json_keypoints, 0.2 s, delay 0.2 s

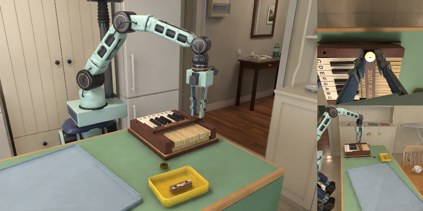R 524 295 106, -1 0 -100, 97 25 0, 26. Base. Camera 1254 -379 472, -79 52 -32, 55 84 0
{"arm": {"points": [525.1, 294.4, 226.1, 502.1, 289.2, 106.2, 546.8, 300.6, 106.0]}, "base": [0.0, 0.0, 0.000]}

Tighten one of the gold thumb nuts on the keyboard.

{"arm": {"points": [525.5, 295.0, 225.2, 510.3, 306.6, 105.3, 538.4, 283.2, 105.1]}, "base": [-0.1, 0.1, 0.000]}
